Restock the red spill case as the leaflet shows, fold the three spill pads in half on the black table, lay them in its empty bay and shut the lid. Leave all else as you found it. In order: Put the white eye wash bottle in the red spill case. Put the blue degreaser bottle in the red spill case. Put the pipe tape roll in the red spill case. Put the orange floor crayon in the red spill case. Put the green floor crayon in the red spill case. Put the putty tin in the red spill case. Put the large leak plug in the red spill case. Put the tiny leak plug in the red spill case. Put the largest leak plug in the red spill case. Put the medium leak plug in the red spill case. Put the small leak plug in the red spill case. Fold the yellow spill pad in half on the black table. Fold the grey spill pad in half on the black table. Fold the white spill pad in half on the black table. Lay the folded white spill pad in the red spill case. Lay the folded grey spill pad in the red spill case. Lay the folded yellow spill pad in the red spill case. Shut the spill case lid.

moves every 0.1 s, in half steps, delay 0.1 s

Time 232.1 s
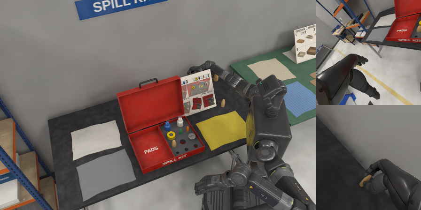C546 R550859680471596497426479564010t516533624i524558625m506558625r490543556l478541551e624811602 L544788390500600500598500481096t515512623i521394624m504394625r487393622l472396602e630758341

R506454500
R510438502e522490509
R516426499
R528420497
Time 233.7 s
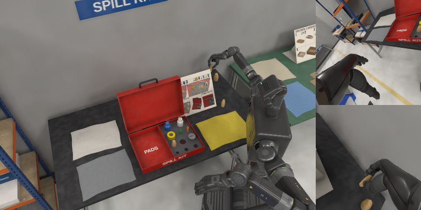C546 R596823666475597493419484557010t516533624i523558625m506558625r490543556l478541551e662813597 L544788390500600500598500481096t515512623i521394624m504394625r487393622l472396602e630758341

R566474440494482492500
R560474436494482492500
R544478430494482492500
R523480423494482492500
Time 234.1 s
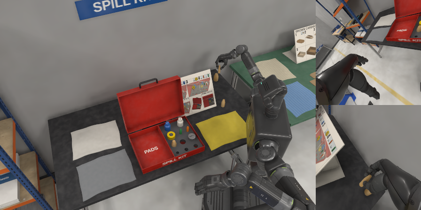C546 R608818655481597488413489548010t516533624i523558625m506558625r490543556l478541551e668815594 L544788390500600500598500481096t515512623i521394624m504394625r487393622l472396602e630758341

R499482412494482492500
R485484406496482492500
R477486403496482494500
R477486405496482494500
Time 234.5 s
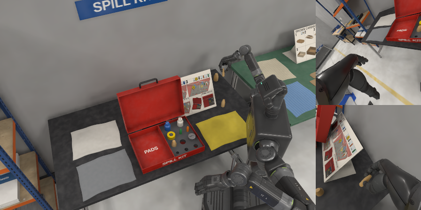C546 R608815640487598485408494539010t516533624i523558625m506558625r490543556l478541551e670818590 L544788390500600500598500481096t515512623i521394624m504394625r487393622l472396602e630758341

R477486405494482494500t499510497l500501500
R475486405496482492500
R467488409496484494500
R457494413496488496500
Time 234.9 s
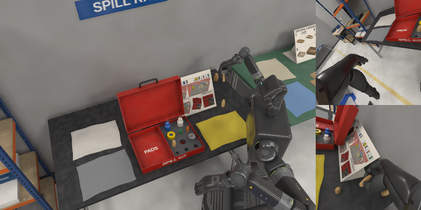C546 R603812619494598482404499528010t515533624i523558625m506558625r490543556l478542551e671819589 L544788390500600500598500481096t515512623i521394624m504394625r487393622l472396602e630758341

R445500424496492500500
R433506428498496502500t499508498i500498499m500495498
R428510433500498504500t499507498m500496498
R426512435500498504500t499506498
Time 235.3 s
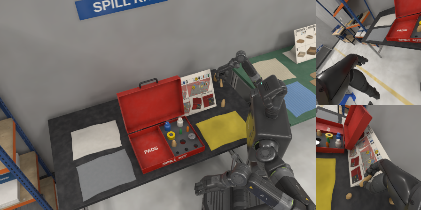C546 R594813607495598480403500524010t515533624i524558625m506558625r490543556l478542551e668820589 L544788390500600500598500481096t515512623i521394624m504394625r487393622l472396602e630758341

R426510435500498504500t499508498
R424510435500498504500t499509498m500495498
R424510437t500510497i499497499m500494497
R426512437500500504500
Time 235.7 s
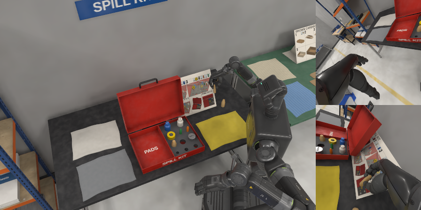C546 R580815594493598481403498523010t515533624i524558625m506558625r490543556l478542551e665819593 L544788390500600500598500481096t515512623i521394624m504394625r487393622l472396602e630758341

R426510435500500506500t500510497i499496499
R426510435500498506500
R424510435
R424512437500498504500
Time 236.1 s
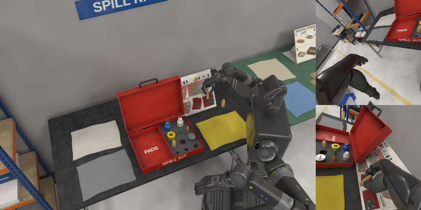C546 R567817581491598481403495522009t515533624i524558625m506558625r490543556l478542551e658813599 L544788390500600500598500481096t515512623i521394624m504394625r487393622l472396602e630758341

R424512435
R426510435500500506500
R438508440e441430536
R450508446e435480516
